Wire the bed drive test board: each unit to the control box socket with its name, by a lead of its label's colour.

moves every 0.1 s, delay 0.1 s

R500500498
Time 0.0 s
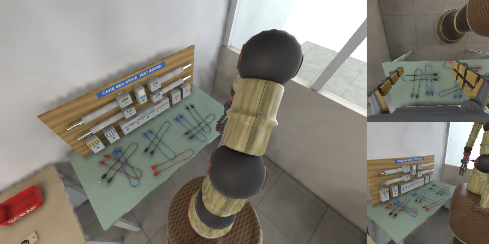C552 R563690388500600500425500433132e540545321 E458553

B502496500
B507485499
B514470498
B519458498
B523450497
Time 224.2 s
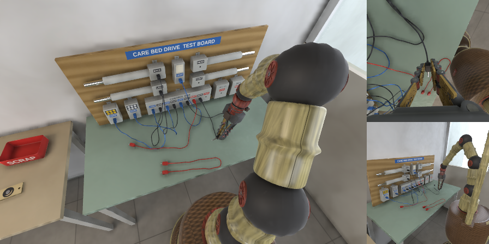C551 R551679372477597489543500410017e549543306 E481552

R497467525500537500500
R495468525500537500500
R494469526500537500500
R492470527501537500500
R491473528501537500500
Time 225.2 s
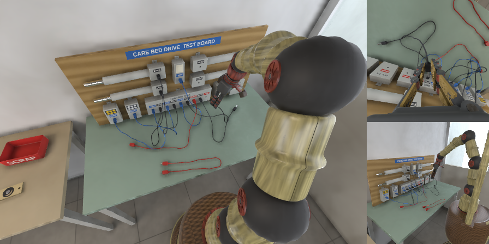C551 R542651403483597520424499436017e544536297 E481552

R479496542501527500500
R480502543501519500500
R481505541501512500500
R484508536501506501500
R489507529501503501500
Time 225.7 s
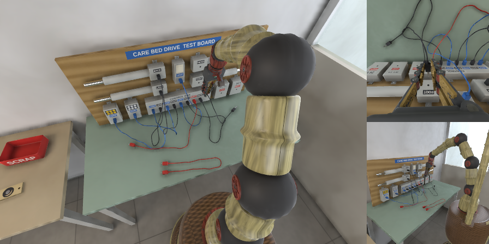C551 R533651422491597524406500466017e539541310 E481552

R494505516
hold
hold
hold
R501501499
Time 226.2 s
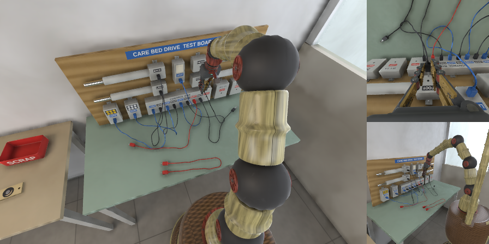C551 R529652430491596525405499468017e538545317 E481552

hold
hold
hold
R498499505501501500500
R496498511502502500500
R495498512
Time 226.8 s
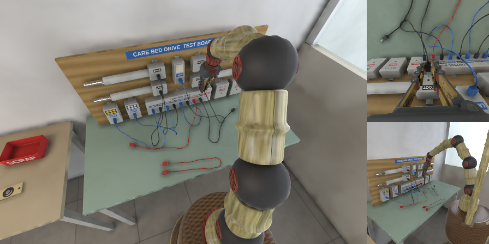C551 R529652432491596526405500469017e537545318 E481552

R496499510
R495499512501500501500
R495500514
R494500515
R494500516
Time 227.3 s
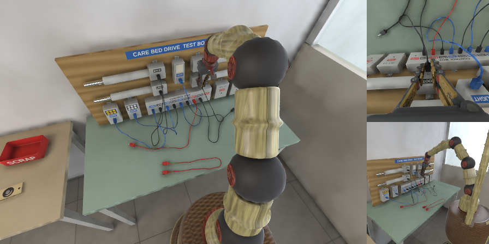C551 R527652439491596526405499470017e536548322 E481552

R494500517
R493500520
R495500515
R496499510
R498499505
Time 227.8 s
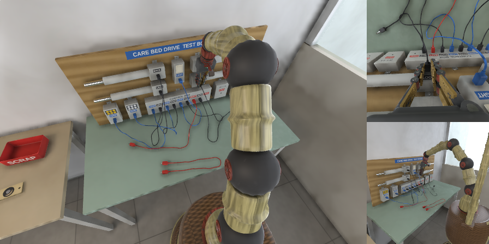C551 R525652444492597523405499469017e535552329 E481552

R500499500
R500499499
hold
hold
hold
hold
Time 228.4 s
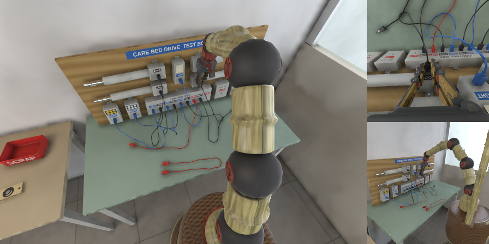C551 R526652442491596525405499470017e536551326 E481552

R499499499502500500519
hold
hold
hold
R500499499
hold
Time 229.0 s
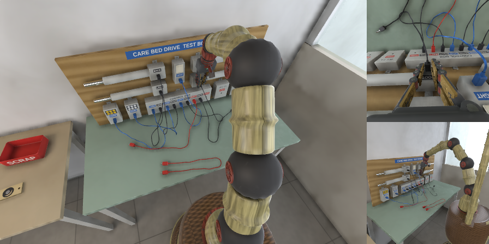C551 R526652442492596526405500470026e536550326 E481552

hold
hold
R503486493499501500500
R507474488498502500500
R516471487499505500500
